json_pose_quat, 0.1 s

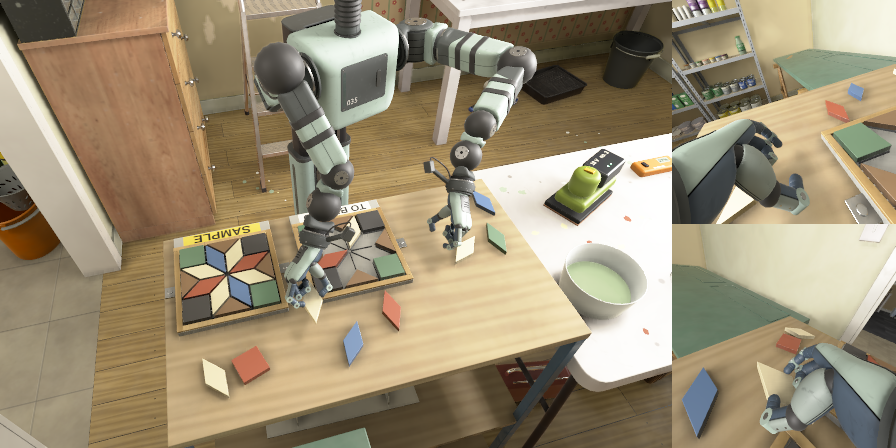R 527 -408 60, 59 -2 -81, -4 -100 -1, 21, tips 13 16 91, 14 62 92, 5 37 56, -8 35 49. L 540 -84 58, -11 -56 -82, -98 18 0, 27, tips 13 -12 91, 13 -67 91, 5 -37 62, -8 -34 55. Base. Camera 1001 -659 874, -57 37 -73, 55 83 -1
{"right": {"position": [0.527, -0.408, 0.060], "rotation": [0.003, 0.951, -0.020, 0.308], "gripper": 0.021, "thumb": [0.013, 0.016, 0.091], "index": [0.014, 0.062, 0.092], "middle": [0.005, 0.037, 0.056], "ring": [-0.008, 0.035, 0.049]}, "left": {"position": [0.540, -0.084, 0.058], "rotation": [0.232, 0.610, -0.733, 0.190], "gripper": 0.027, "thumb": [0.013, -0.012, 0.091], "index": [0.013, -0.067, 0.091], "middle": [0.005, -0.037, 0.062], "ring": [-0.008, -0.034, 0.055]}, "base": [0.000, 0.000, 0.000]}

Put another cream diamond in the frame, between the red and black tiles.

{"right": {"position": [0.506, -0.364, 0.061], "rotation": [0.020, 0.953, -0.065, 0.296], "gripper": 0.006, "thumb": [0.013, 0.021, 0.089], "index": [0.015, 0.055, 0.090], "middle": [0.005, 0.037, 0.054], "ring": [-0.008, 0.036, 0.047]}, "left": {"position": [0.557, -0.047, 0.051], "rotation": [0.236, 0.629, -0.711, 0.208], "gripper": 0.028, "index": [0.013, -0.067, 0.092], "ring": [-0.008, -0.034, 0.056]}}
